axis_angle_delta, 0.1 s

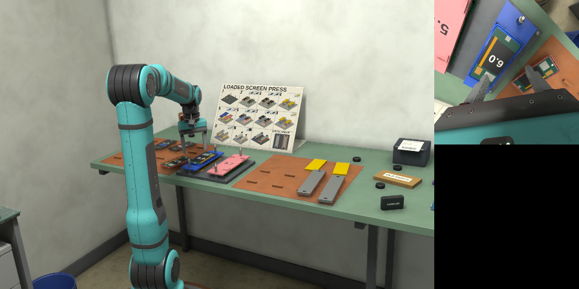R 595 -4 78, 0 -1 -100, -49 87 -1, 78. Base. Camera -1101 -532 683, 92 23 -32, 22 -97 -7

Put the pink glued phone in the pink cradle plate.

position: 0.2 0.8 0.1; rotation: 0.02 0.01 1.00 11.0
base: 0.0 0.0 0.0
